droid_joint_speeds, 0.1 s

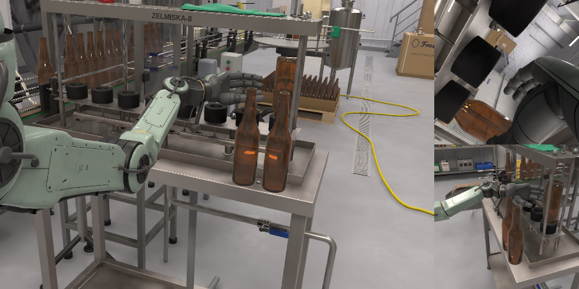R joints -53 59 48 -72 -45 -25, 769 567 213, 90 -45 1, 45 90 0, 80, tips 20 6 149, 27 106 150, 5 106 150, -16 106 145. Torso joints 577. Camera 158 -426 498, 41 84 -36, 91 -42 6

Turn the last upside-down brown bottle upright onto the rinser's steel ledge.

[0.01, 0.01, 0.00, 0.10, -0.02, -0.12, 0.30, 0.000, 0.000, 0.000, 0.000, 0.000, 0.000, 0.000, 0.000, 0.000, 0.000, 0.000, 0.000, 0.000]
